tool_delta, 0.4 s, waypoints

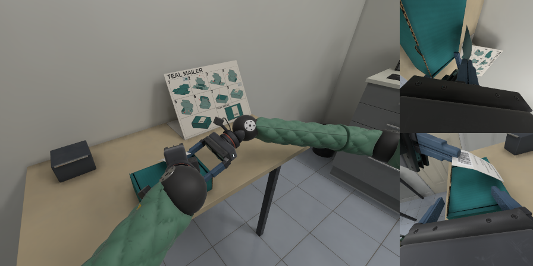R -20 422 470, -80 37 -48, -52 -2 85, 110. L -68 358 431, -15 40 90, -22 -91 36, 0. Base. Camera 504, -1 54 84, 100 2 0

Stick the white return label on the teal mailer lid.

R497500501500499501500 L500471504500500500500 B499500500
